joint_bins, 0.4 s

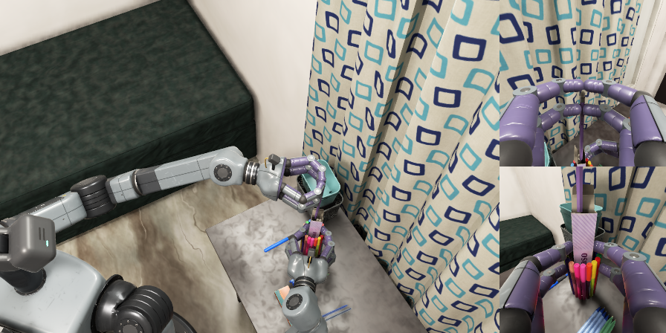R joints -40 18 52 119 -86 45 -145, 489 -537 132, 95 9 -31, 9 -100 0, 28, tips 23 -23 178, 22 24 179, -22 38 175, -22 -38 175. L joints 63 -18 -62 64 -91 25 -128, 510 -547 384, 10 -99 -4, -100 -10 0, 0, tips 22 9 155, 22 -8 155, -22 -11 155, -22 10 155. Torso joints 519. Camera -129 -592 1450, 51 20 -84, 31 -95 -4

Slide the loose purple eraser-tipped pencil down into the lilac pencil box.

128 128 128 128 128 128 128 22 128 128 128 128 128 128 128 128 128 128 128 128 121 129 126 129 130 126 121 0 128 128 128 128 128 128 128 128 128 128 128 128 128
